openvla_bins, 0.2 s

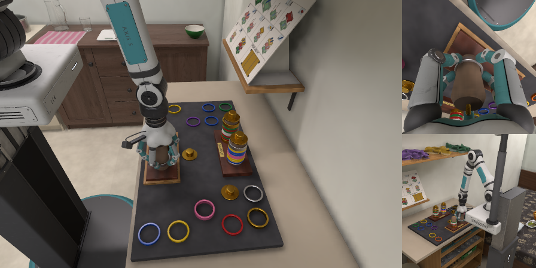R -131 76 756, -3 74 67, 21 -65 73, 55, tips 0 -35 146, 33 -11 146, 21 28 146, -22 29 147, -34 -11 146. Base. Camera 1464, 3 -74 -67

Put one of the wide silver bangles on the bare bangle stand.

127 132 131 128 128 128 90 128 126 128 131 128 128 129 130 128 127 130 128 125 126 128 128 128 128
